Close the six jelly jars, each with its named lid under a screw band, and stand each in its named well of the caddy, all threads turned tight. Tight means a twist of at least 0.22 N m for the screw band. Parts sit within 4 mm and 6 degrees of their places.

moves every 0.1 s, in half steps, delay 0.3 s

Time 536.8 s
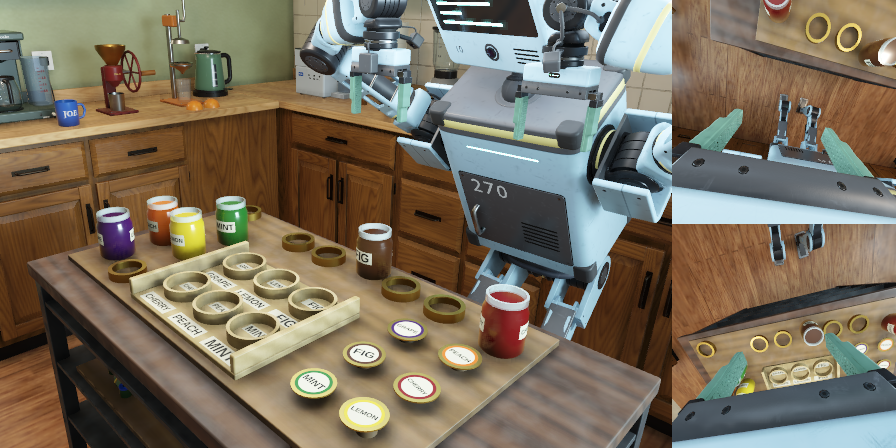C522 R520557530500600500570500429110e493530597 L592560488499600500429500571110e652532447

hold
B503498497
B510492491
B519485482
B527477474
B534471467
B538468463
B539467461
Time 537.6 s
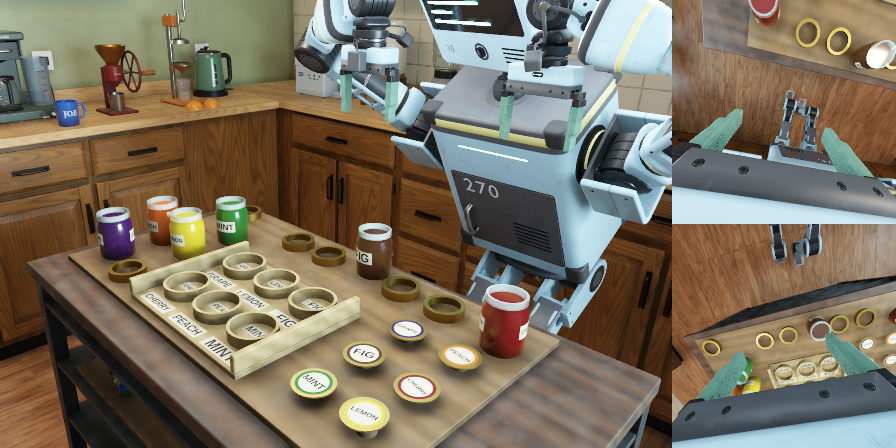C522 R509557534500600500566500425110e484530602 L579560488499600500433499574110e636532444

B539467462
B535470465
B530474470
B523481477
B515488485
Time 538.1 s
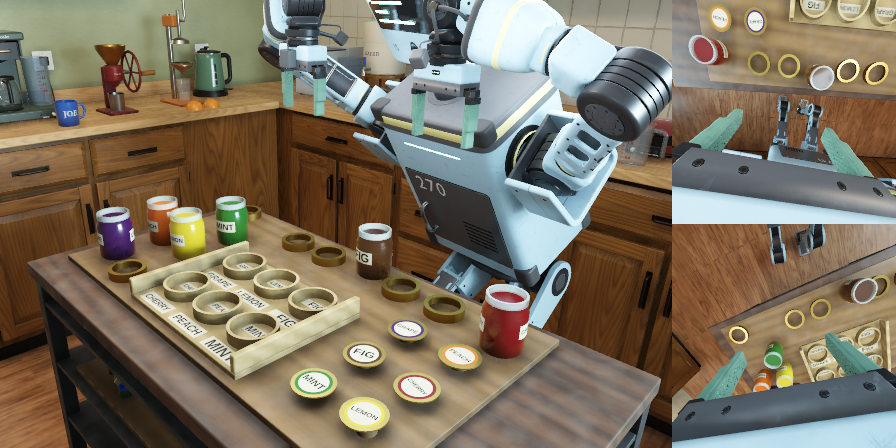C522 R476557550500600500555500416110e462530620 L538560494500600500444500583110e589532442

hold
hold
hold
hold
hold
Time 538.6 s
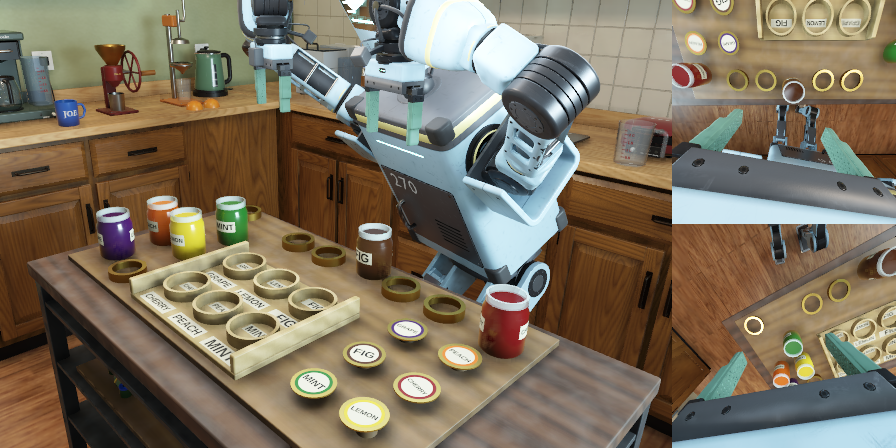C522 R466557556500600500551500414110e455530627 L526560497500600500448500586110e573532443

hold
hold
hold
R484514487501514498480 L498510477
R466532475502528497500 L494522451
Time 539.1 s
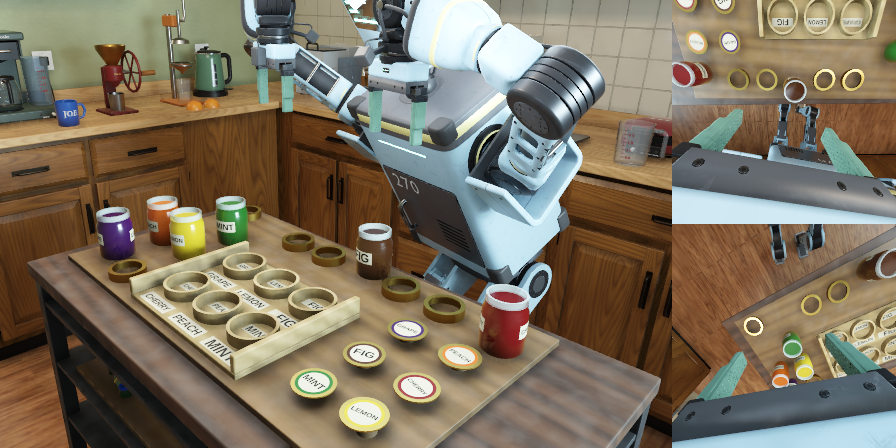C522 R467557556500600500551500414110e456530627 L526560497499600500448500586110e574532443

R451548461502544494500 L490534424
R441558452502556494500 L491542408
R432564446502562494500e488520464 L489546400
R431568445500562493500e490518460 L490546395
R429568444499562494500e488526456 L489546392
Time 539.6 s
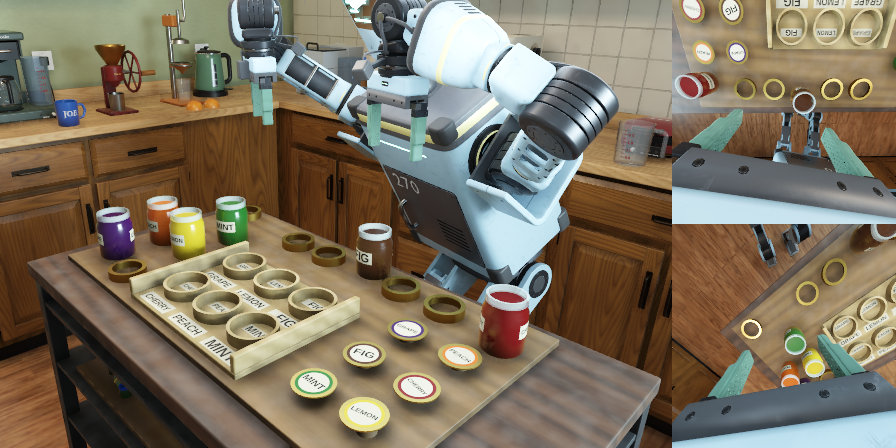C522 R457567548504600501521500402090e453534622 L524567482499600500448500586110e580541437

R429568444499562494500e487532454 L488546394
R427568443497562493500 L488548394
R427566443495562492500 L488546394
R432562446496564495500 L490542402e518522495
R441556452495562497500 L490538412
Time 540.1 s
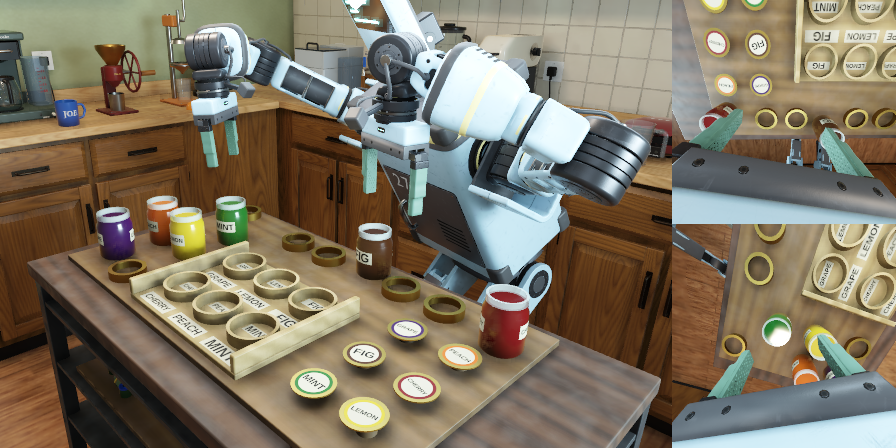C522 R437586533511599496463501407090e450542609 L521580453500600500448500586110e589555431

R455542463495548497500 L492528432
R469528475497534498500 L493520455
R484512487497518501500 L497510479
R498504496497506501500 L499502494
L499498502500500500500
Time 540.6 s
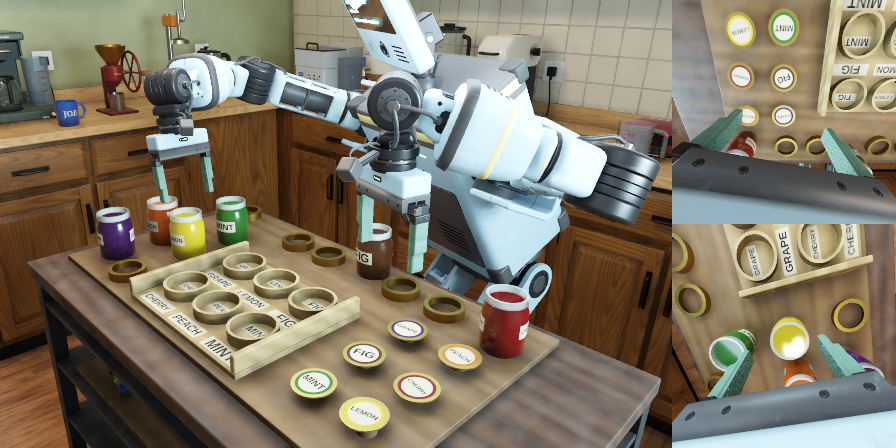C522 R422599522511599488423501436090e449550598 L519589432500600500448500585110e592560430

L499498502
hold
hold
R500498500
R500502500
R503522499
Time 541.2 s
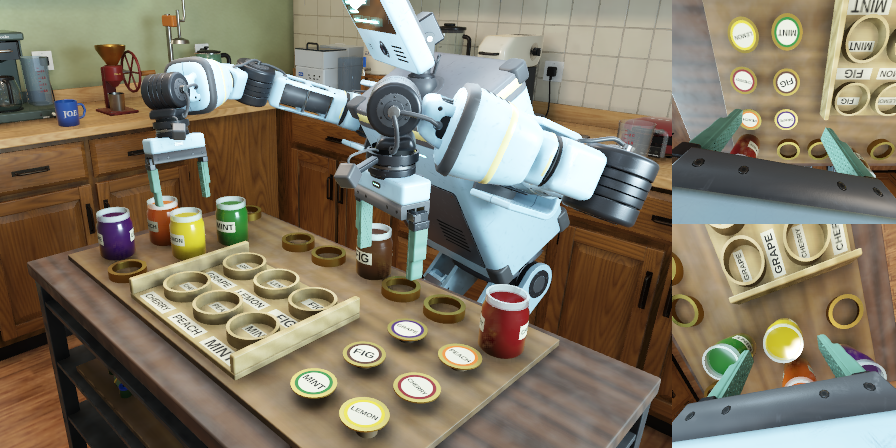C522 R422600521511598486421500438090e448550599 L519589431500600500448500586110e592560430

R504544501
R503562499
R502568501e492522502
R502556501
R500536500
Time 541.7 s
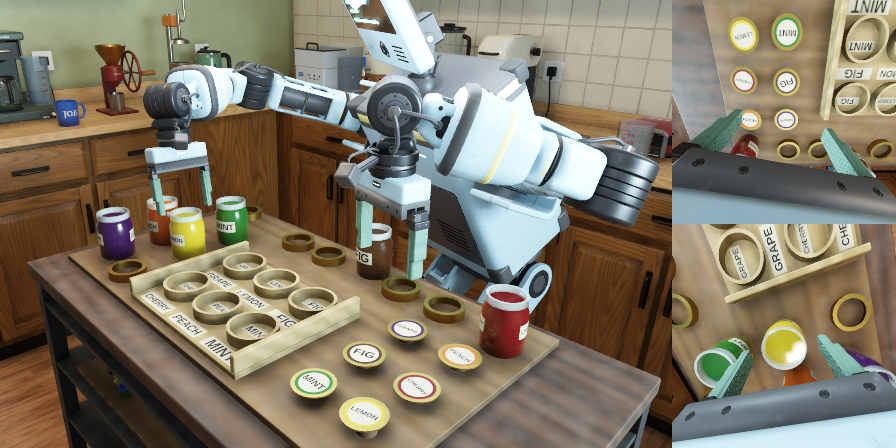C522 R423610521511599486421500438090e447554599 L519589431500600500448500586110e592560430

R499518502
R499506502
R500500500
hold
hold
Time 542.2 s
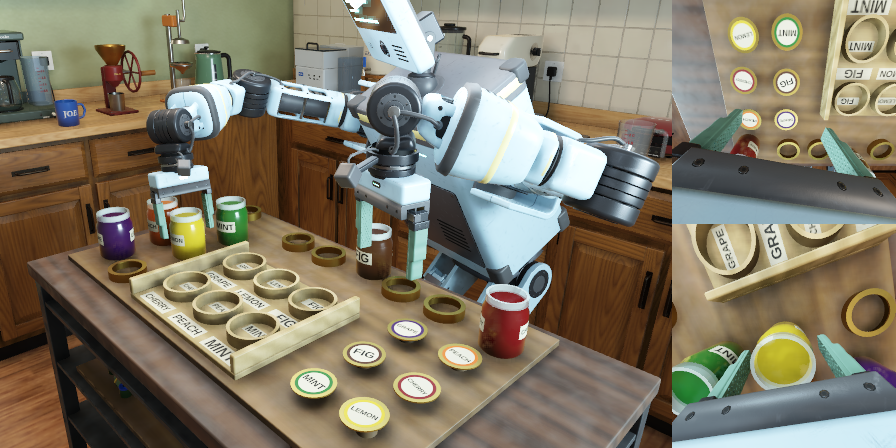C522 R423617521511598486421500438090e446557600 L519589431500600500448500586110e592560430

hold
R500500500500500500468
hold
hold
hold
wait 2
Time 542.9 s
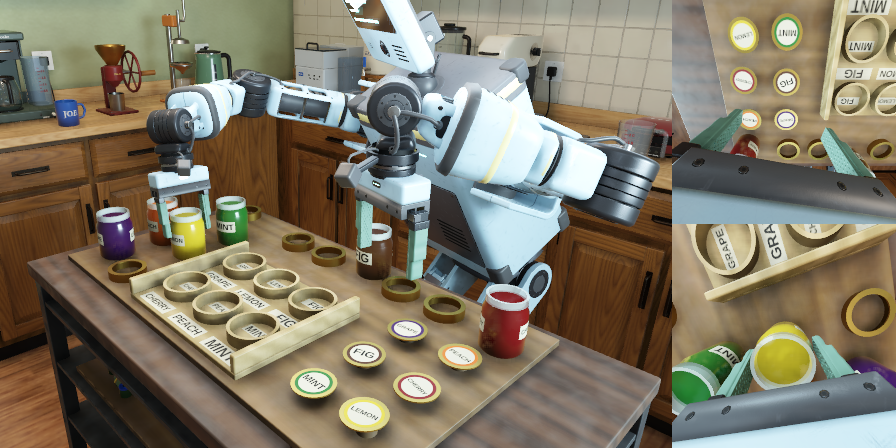C522 R423617521511598486421500438069e446557600 L519589431500600500448500586110e592560430

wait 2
Le497512498
hold
R501492498 L507502500500500500480e504514498
R504470498 L530506505501500498500e524512499
R510442492 L558514509502500497500
R524416482 L585518512503500495500
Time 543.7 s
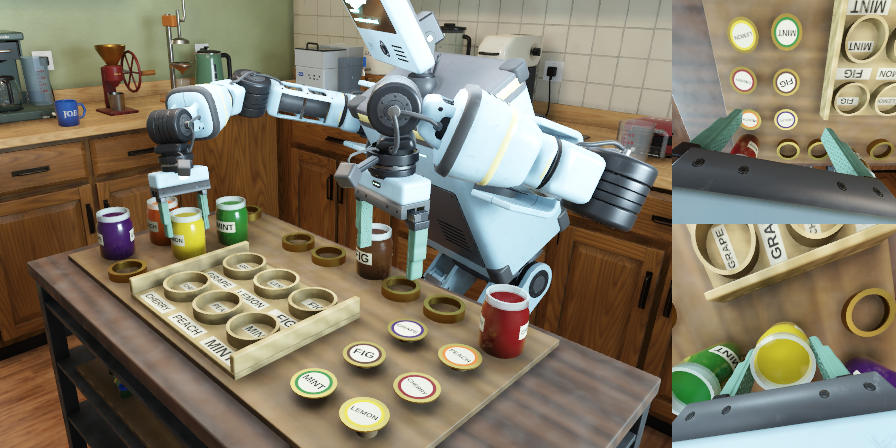C522 R423617521511599486421500438069e446557600 L519589431500600500448500586110e592562430

R539408470 L602520516504500493500
R553412458 L611524517504500493500
R557428456 L602524516504500493500
R539456470 L566514512503500495500
R518482488 L527504506502500497500
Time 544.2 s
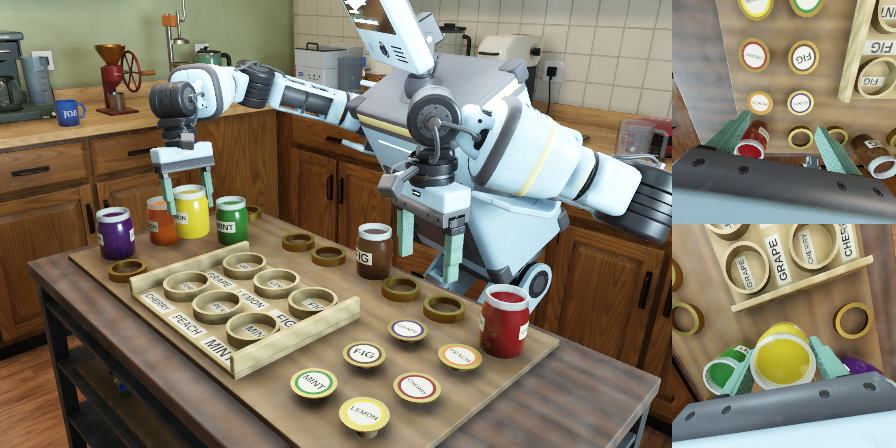C522 R429599516511599486421500438069e450548595 L539594434504600502448500585090e612568432

R505492496 L509502504
R506492494 L511504502
R512490493 L515504503501500498500
R512490493 L515502503
R508490495 L513502502
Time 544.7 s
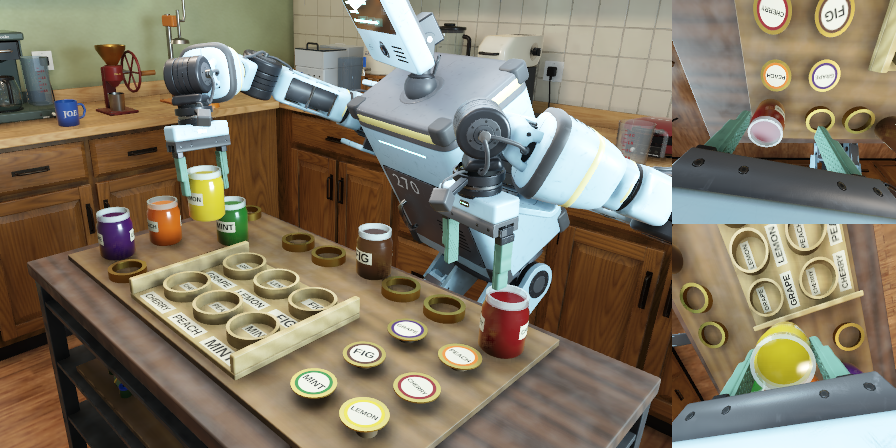C522 R436591510511598486421500438069e453545591 L552597437507600504448500585090e621571435

R506492494e505492492 L513502502501500498500
R509490494e507488493 L513502502
R509490494 L513504502
R509490494 L512506503
R509490494 L512506503
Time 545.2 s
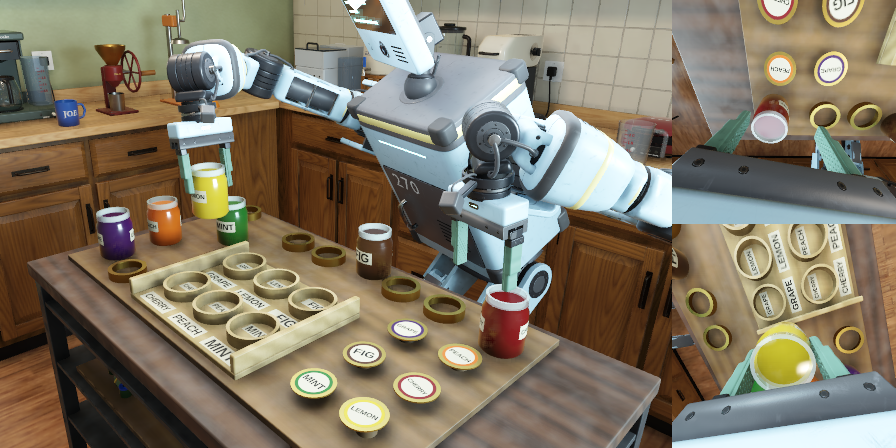C522 R439589508511598486421500438069e455543589 L556597437508600505448500586090e624572436

R509490494 L512504503501500498500
R510490492 L515502503
R518484488 L527504503501500498500
R524478485 L537506505502500497500e528504516
R518484488 L527504506e518500512
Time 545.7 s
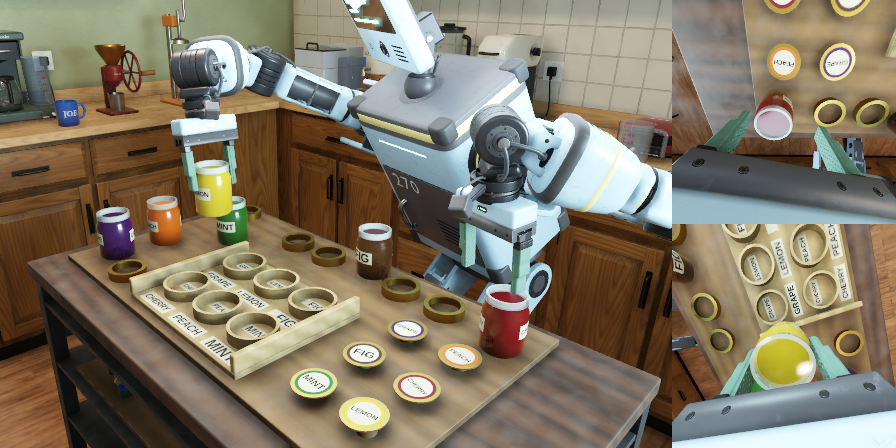C522 R441587507511598486421500438069e456542588 L560599438509599506448500585090e627573437

Re505496496 Le510488507
hold
R499498502
hold
hold
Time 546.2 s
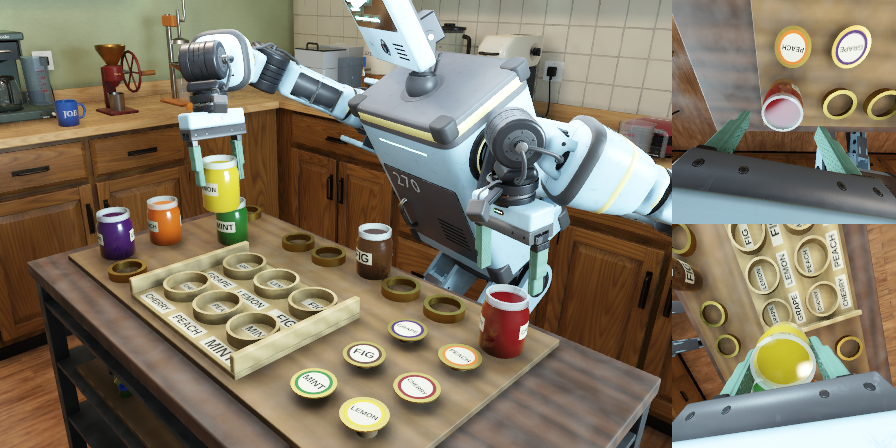C522 R445584504511598486421500438069e457540586 L565600439510599507448500585090e632572440

hold
hold
L504520498
L508544495
L507562497
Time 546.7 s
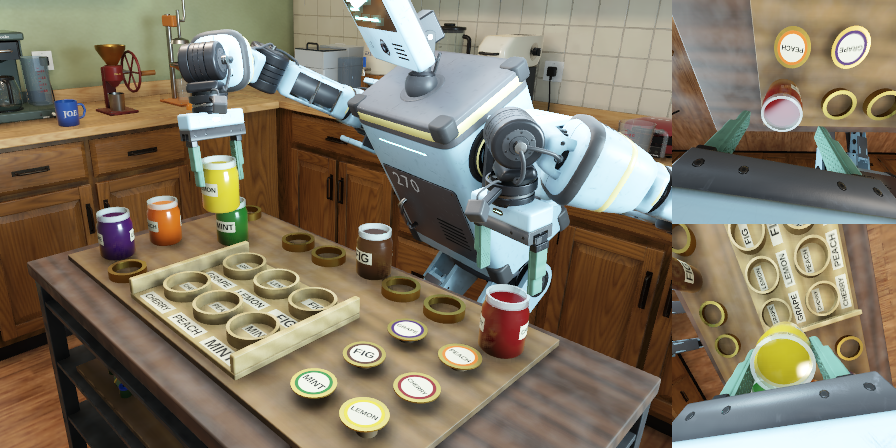C522 R445584504511598486421500438069e457540586 L565600439510599507448500585090e632572440

L503566499
L500554500
L500536500
L500518500
L502504501
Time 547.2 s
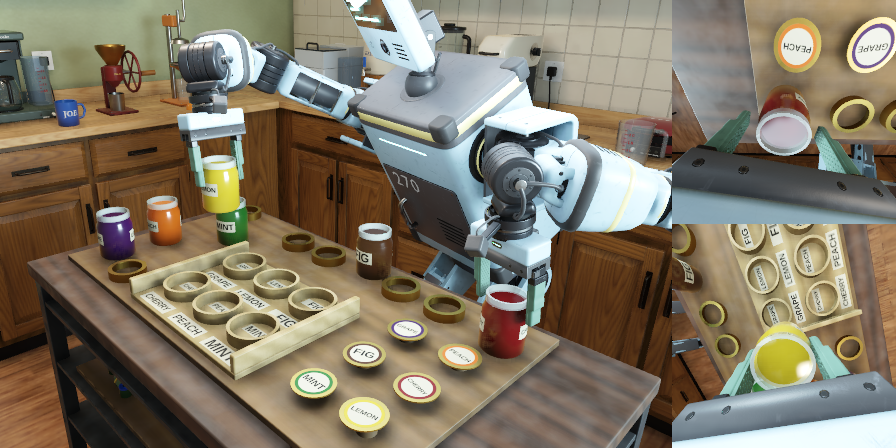C522 R445584504511598486421500438069e457540586 L566615438511599507448500585090e636572443

hold
hold
hold
L500500500500500500468
hold
hold
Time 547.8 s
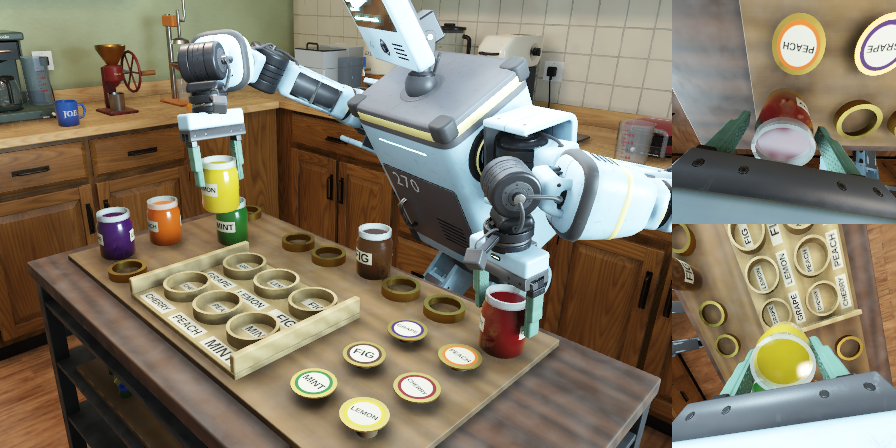C522 R445584504511598486421500438069e457540586 L566617438510599506448500585090e636572443

hold
hold
hold
R493498510 L496486502500494500500
R480498527 L488462504500484500500
R472496539 L464448512500472500500
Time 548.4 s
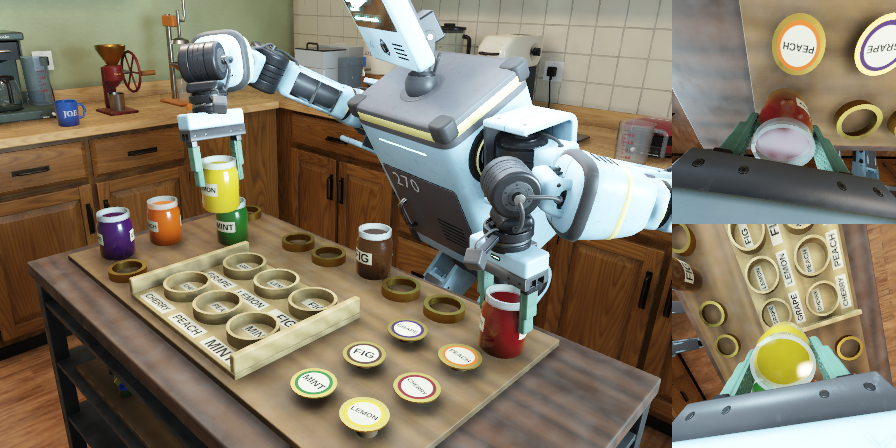C522 R445584504511598486421500438069e457540586 L566617438510599507448500585069e636572443

R472496539 L428454522498460499500
R483498527 L400464528498454499500
R493498510 L388474532500452500500
L384480534500450500500e383498464
L384484534500450500500
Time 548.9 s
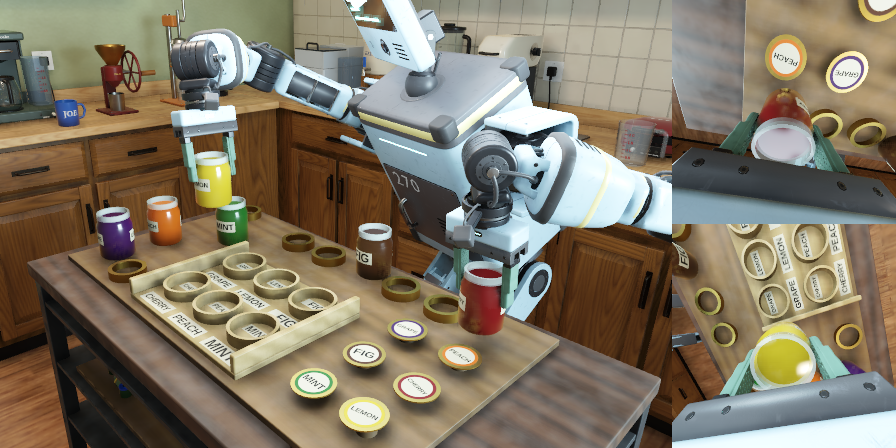C522 R439584512511598486421500438069e454541593 L552607442509599509425501567069e621573435

L383484536499450502500
R499496502 L383490536499450502500
L382492535499452502500
L382494535499452502500
L383496533499450502500
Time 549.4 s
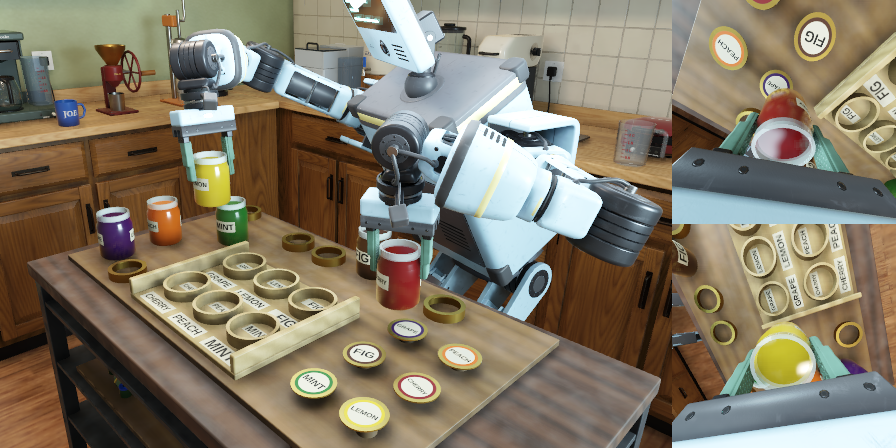C522 R439584512511598486421500438069e454541593 L519603452504599512403501525069e588573429

L383498533499450502500
L383500533499450502500
L383500533499450502500e401486543
L381498532499450502500e405482550
L382498531499450502500e407484559
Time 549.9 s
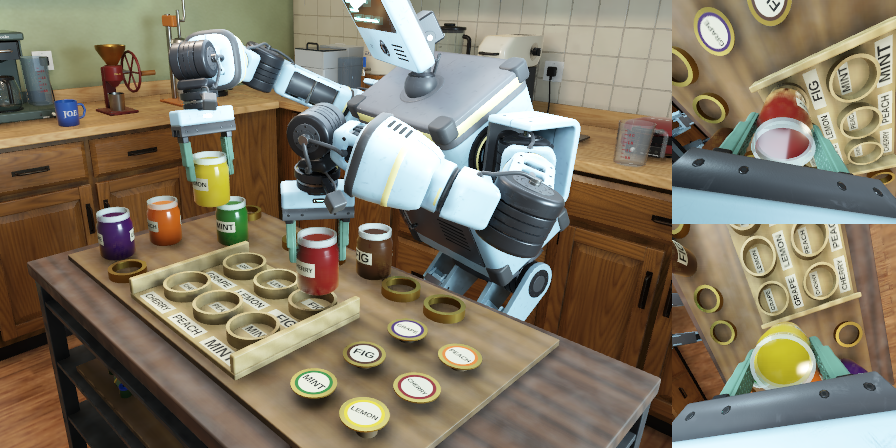C522 R439584512511598486421500438069e454541593 L487602461498599512402501479069e558572435

L382500531499450502500e407486569
L381502532499450502500e406484582
L390498529499452502500e413482589
L406498523499458502500e430484588
L420498517499462502500e440482592
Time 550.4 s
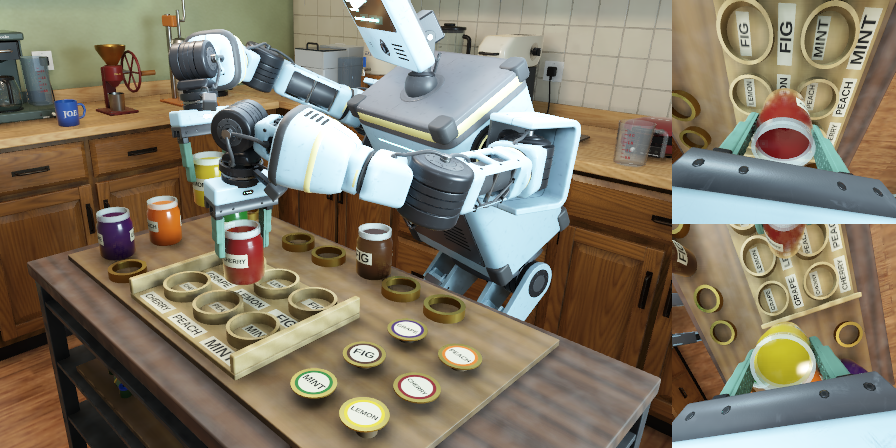C522 R439584512511598486421500438069e454541593 L454603471493599510423501436069e531567453

L436498513499466502500
L453498510499474502500
L475496502499486502500
L492496497497494501500
hold
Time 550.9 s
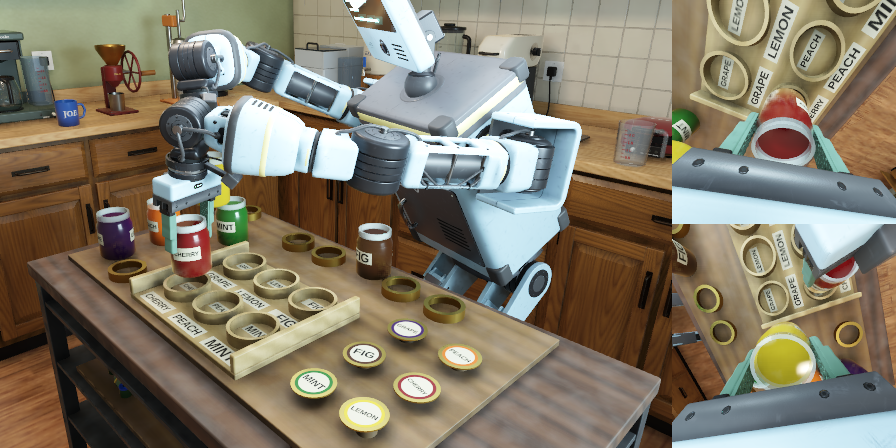C522 R439584512511598486421500438069e454541593 L434603477490599507448501414069e515564478

hold
hold
hold
hold
hold
R502496501 L503496499
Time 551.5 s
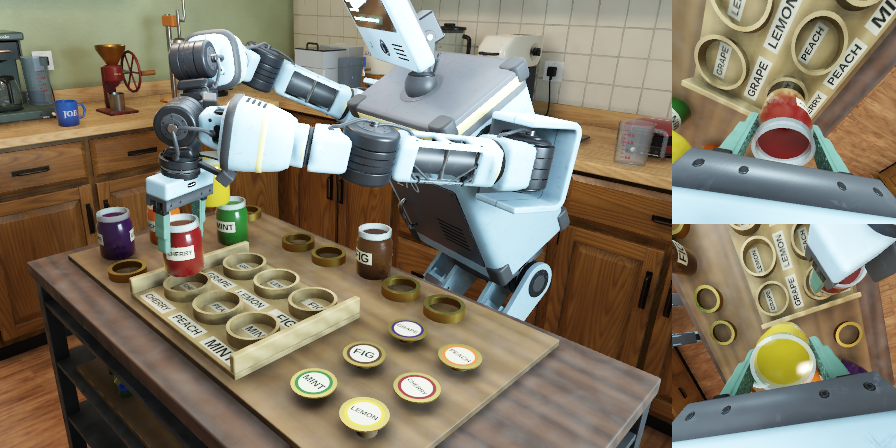C522 R439584512511598486421500438069e454541593 L432603476490599506451500413069e514563481

L504496501
R503496499
hold
R502496501
hold
L503504499
L504520498
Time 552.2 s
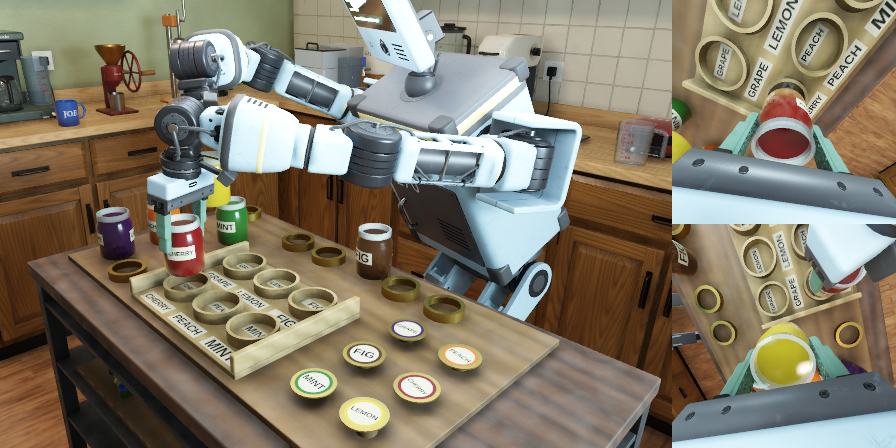C522 R439584512511598486421500438069e454541593 L433603476490599506451500413069e514563480

L505530496
L504534498
L503532499
L502526501
L502518501
hold
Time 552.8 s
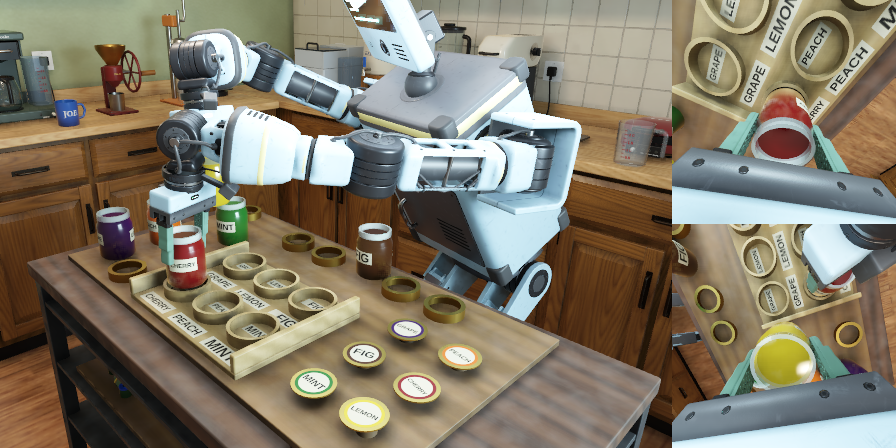C522 R439584512511598486421500438069e454541593 L433611476490599506451500413069e515568475

hold
hold
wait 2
L500496500
hold
hold
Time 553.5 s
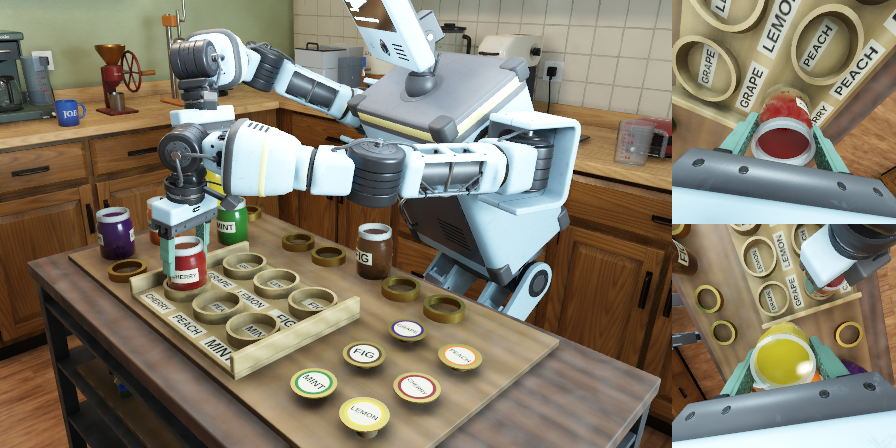C522 R439584512511598486421500438069e454541593 L434614476489599506451500413069e516570475

hold
L502500501500500500515
hold
hold
hold
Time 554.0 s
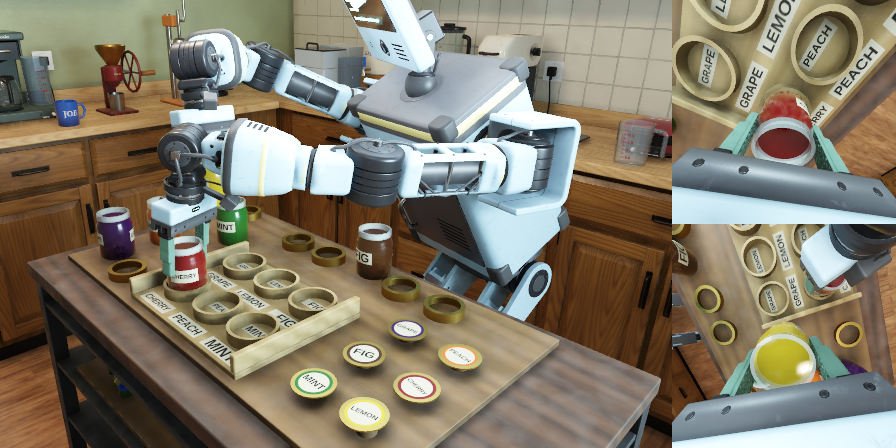C522 R439584512511598486421500438069e454541593 L433614476490599506451500413079e516570475

L500492500
L500468500
L503440499
L507418497
L519420486500502500500
L545442467498508499500
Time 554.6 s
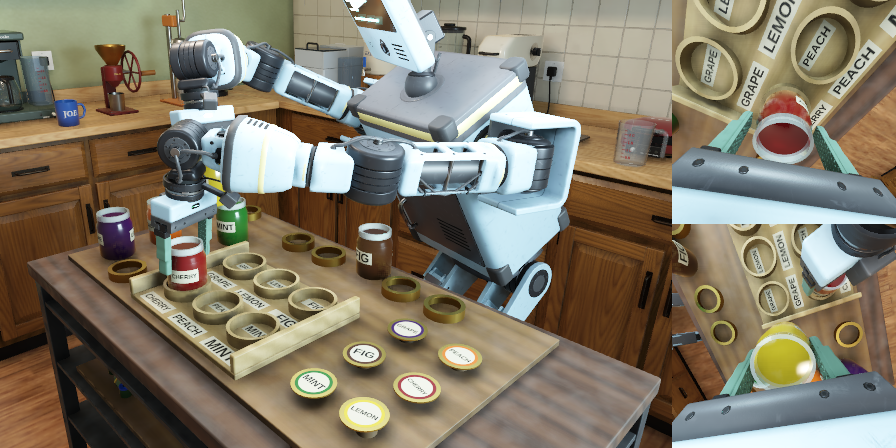C522 R439584512511598486421500438069e454541593 L434609476490599506451500413084e515566476

L571470446498514496500
L590488435498522496500e572504394
R507500493 L598502430496526495500e584508397
R524510478500502500500 L601514430497528493500e583518413
R546524459500506500500 L601524430497530493500e584526423
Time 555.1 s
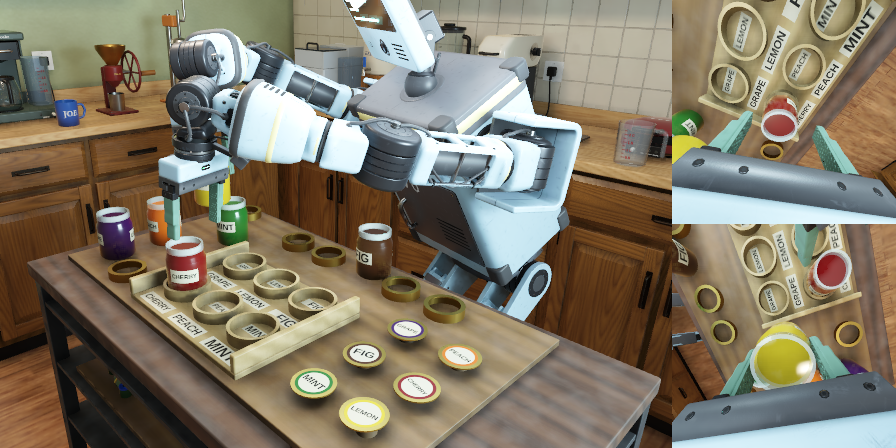C522 R439584512511598486421500438069e454540593 L445594467491599505444500417084e526561460

R563530441500508500500 L599526429494528494500e584520433
R573540428500510500500 L598530430494528494500e590520442
R579544423500510500500 L598530430497528493500e585520450
R580538421500510500500 L598526430496528495500e588516457
R576542428500510500500 L600532431494528494500e591520464
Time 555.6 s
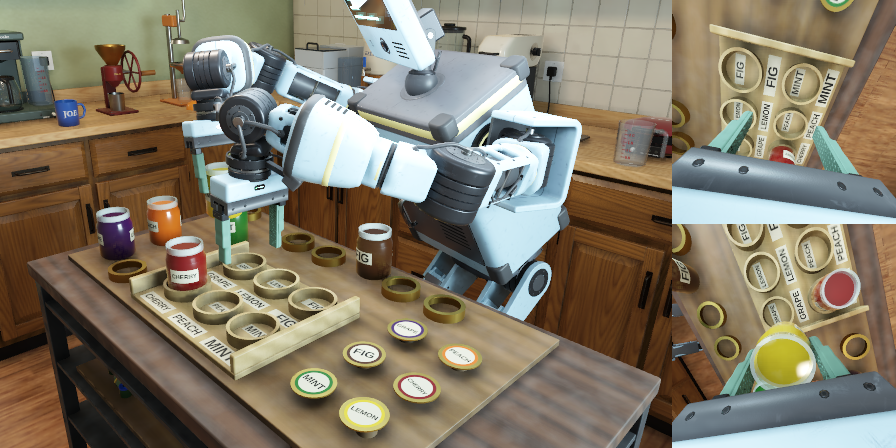C522 R450591501510598486418500442069e458542583 L473599448497600502424499435084e550567439

R565528437497510501500 L596524429492528497500e595514471
R548526455500508500500 L595532431493526496500e591516478
R529514471500506500500 L595528431495526497500e596510484
R512508489 L595530431493528496500
L591524433492528497500
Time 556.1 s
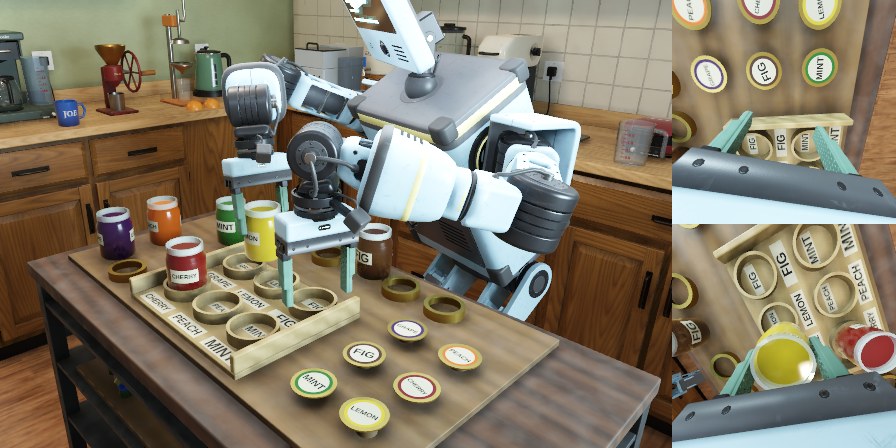C522 R471602481508599485413500451069e468546566 L502607426501600496408499460084e576571430

L584526438494528498500
L570530448494526498500
L546530466494520498500
L524526482497512498500
R499498502 L509514494
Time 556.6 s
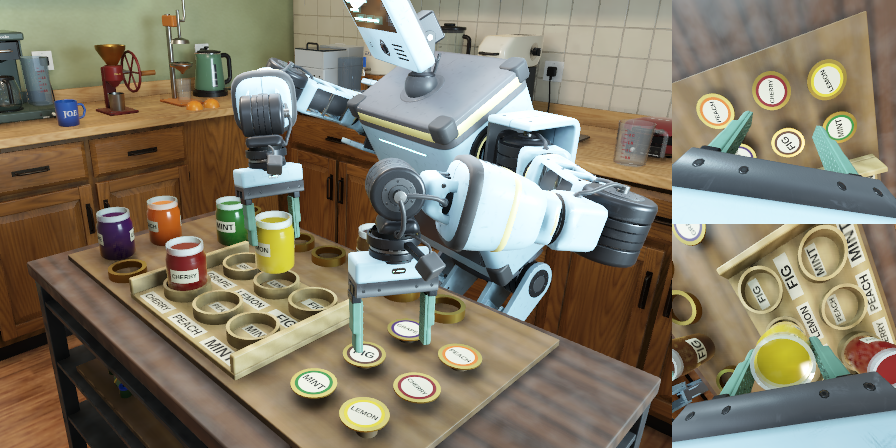C522 R473603479508599485412500452069e469548565 L526615409501599489401500485084e599575429

L503504499500502500500
L500500500
hold
hold
hold
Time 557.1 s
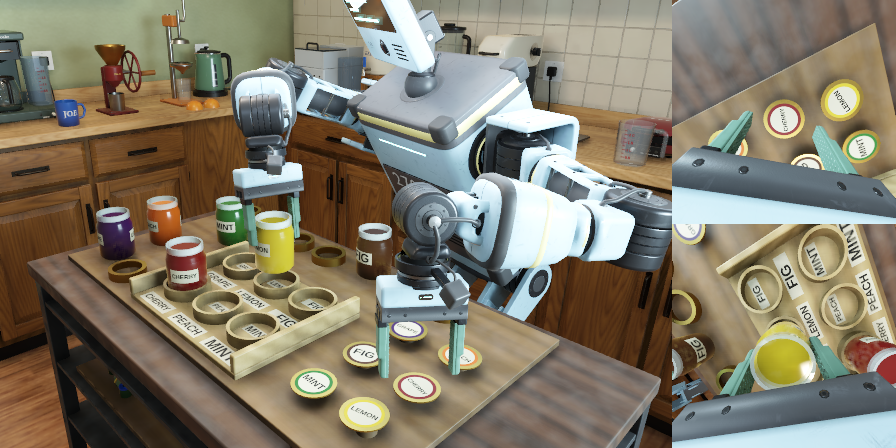C522 R473603479508599485412500452069e469548565 L529619406501599488400500491084e603576430

hold
hold
L499500502
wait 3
R502514501 L500516500
R502530501 L499532502
R502538501 L500534500
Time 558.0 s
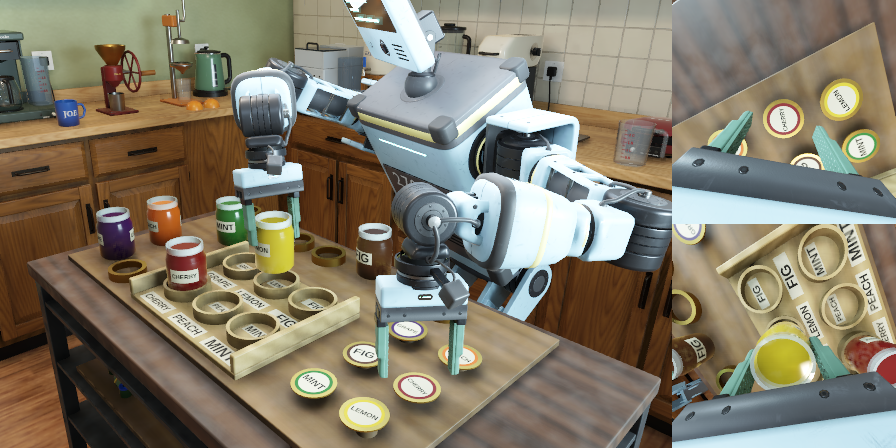C522 R473603479508599485412500452069e469548565 L529619407501599488400500491084e602576430

R502536501 L500524500
R502530501 L500512500
R500524500
R500512500
R502502501
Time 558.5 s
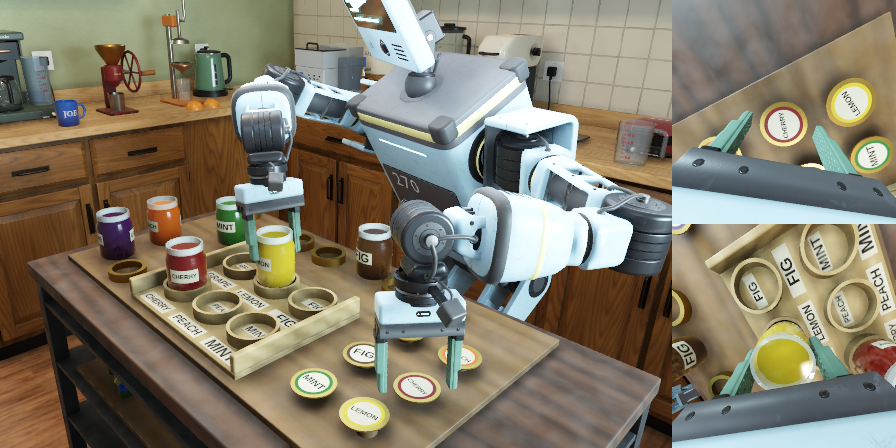C522 R473612479508599485412500452069e467552565 L529626407501599488400500491084e603577430

hold
hold
hold
R500502500500500500515 L500500500500500500470
hold
hold
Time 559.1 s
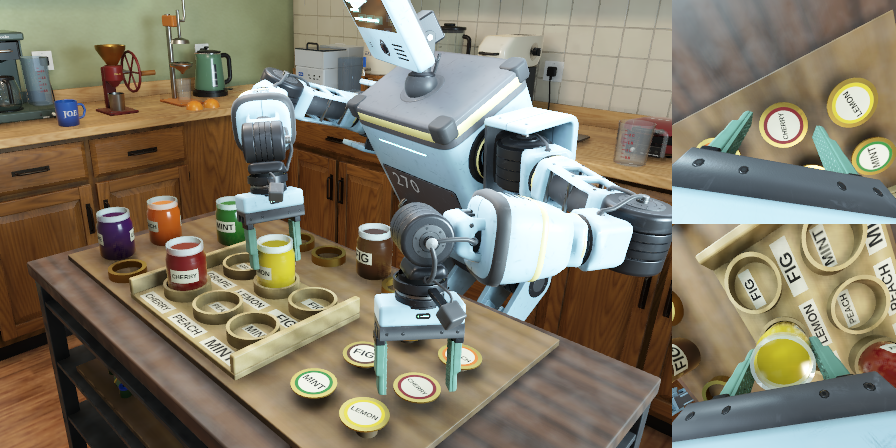C522 R473614480508599485412500452069e467553565 L529626407501599488400500491084e603577430

hold
hold
hold
R500486500 L495486504
R500458500 L486460510500500500490
R499430502 L466440526500502500500e467478495
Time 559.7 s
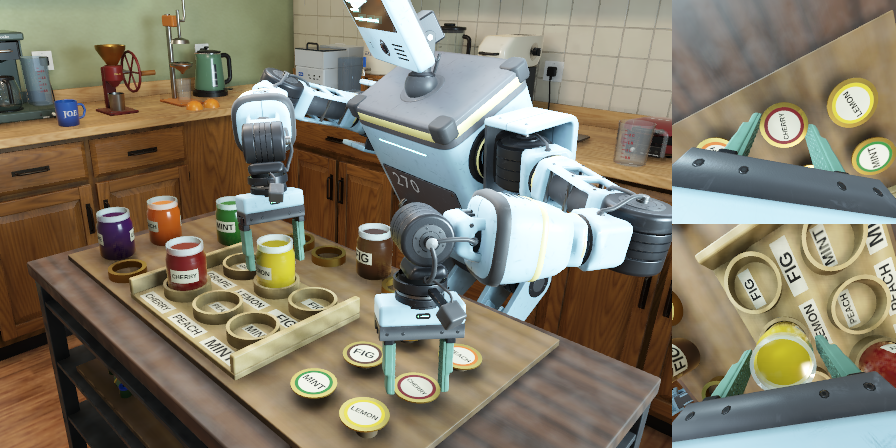C522 R473615480508599485412500452084e467553565 L529626407501599488400500491062e603577430

R497412508 L439436546500510500500
R487420527500506500506 L416442560500518500500
R468448556500516500500 L405454569500526500500
R453474584500528500500e455456588 L399462575500530500500
R445490603501540498500e453458605 L396464575500530500500
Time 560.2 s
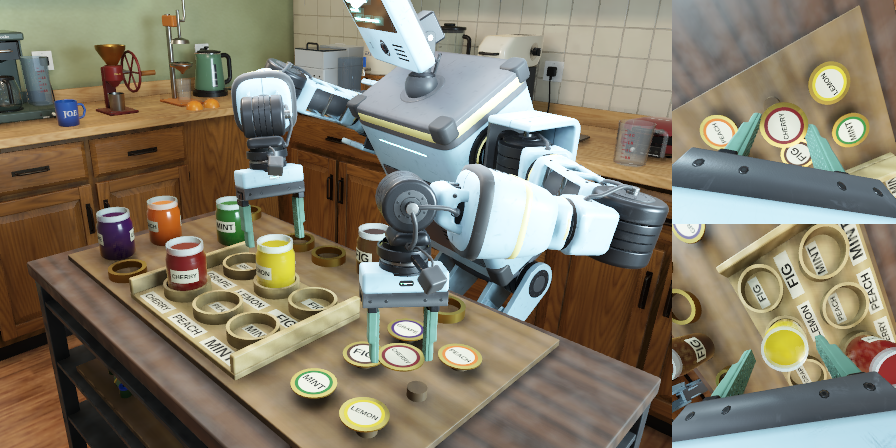C522 R472597482508598485412500453089e468544568 L516612416500599488400500498062e591573429

R444498611501548498500 L397464574500530500500
R444506611500550500500 L400468573500532500500
R442506610500550500500 L399466575499532502500e402474536
R442508610501548498500 L399470575499530502500e406472546
R444508607501548498500e477508602 L399470575502530501500e402476555
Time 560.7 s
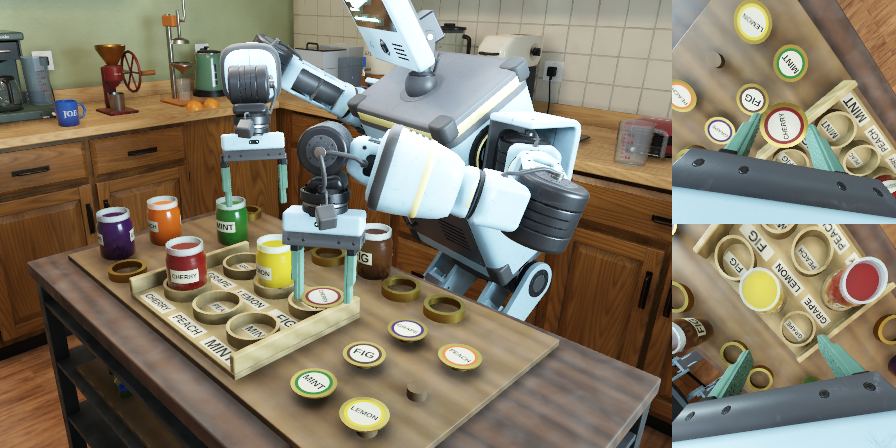C522 R459594506503598483401500485090e456535596 L490603434498599488403501524062e563569434

R448506598500550500500e475526593 L396474575502532501500e404478566
R458520580502544501500e484528573 L395486577500532500500e405482576
R472524551502534501500 L395488577499532502500e404482588
R486520525502522501500 L402492570499530502500e420484593
R496510509 L411494564499528502500
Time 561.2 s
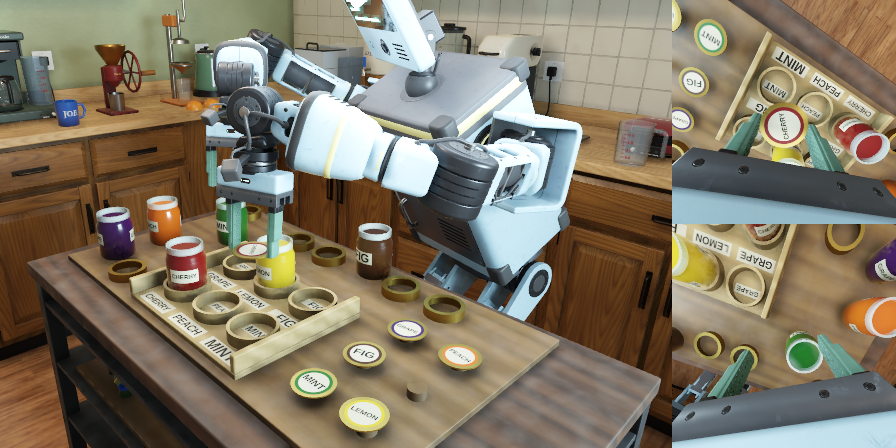C522 R444596535495598483405500532090e450538623 L462595455494599490415500552062e535562451

L422498554501526503500
L438500543501522503500
L458500528499514502500
L481500511499506502500
hold
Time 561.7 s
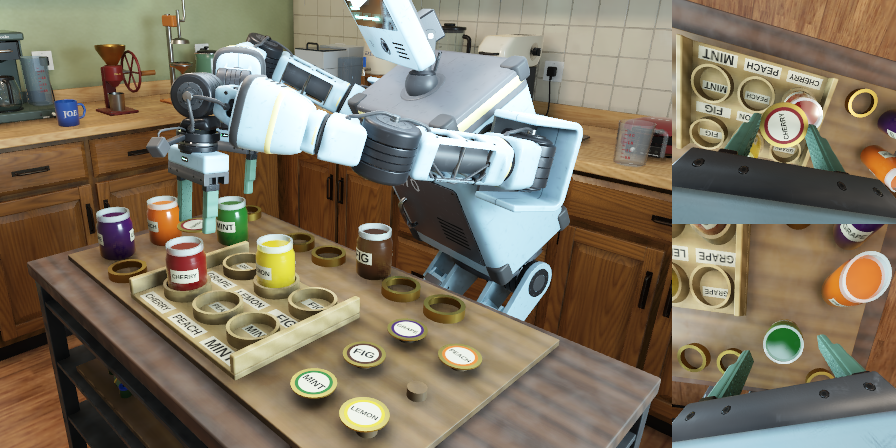C522 R441600540492598484410500544090e450538626 L438593473491599492432500573062e516558478

hold
hold
hold
R503522499 L501512498
R506546499 L504526498
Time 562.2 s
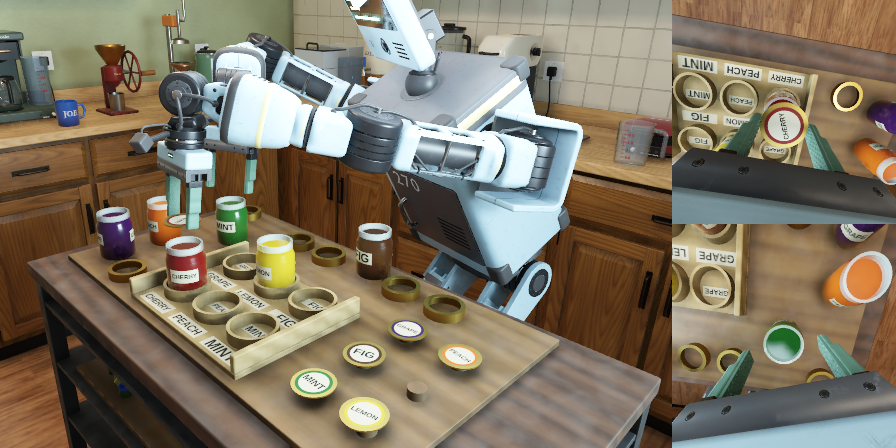C522 R441600540492598485410499544090e450538625 L434593476490599492435500576062e514558483

R504564498499500497500 L502534497
R500566500 L501534498
R499554502 L500528500
R500536500 L501520503
R501518498 L502510501
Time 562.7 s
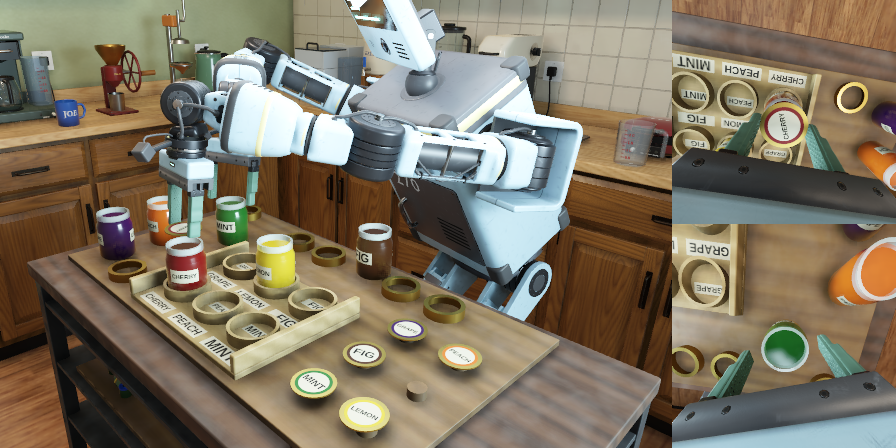C522 R442610540493599484410500544090e448543624 L434599475490599492435500576062e515562478

R500506500
hold
hold
hold
R500500500500500500468 L500500500500500500520
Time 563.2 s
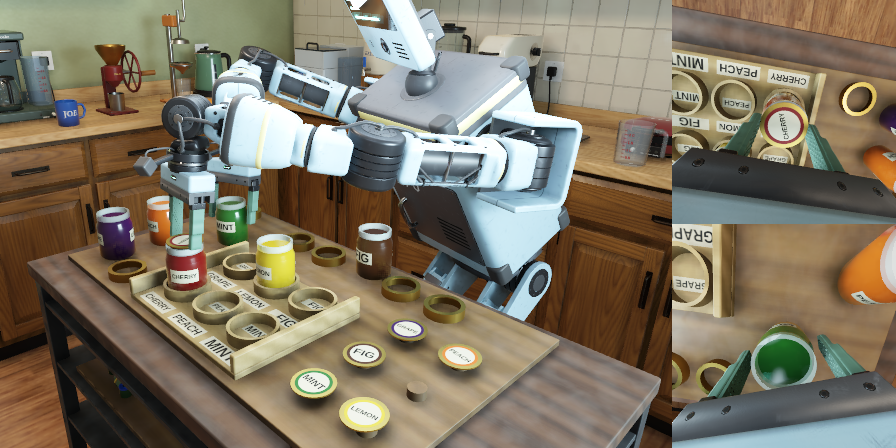C522 R442617540493598484410501544090e447546624 L434602476490599492435500576062e515564477

hold
hold
hold
hold
hold
R500488500 L500492500
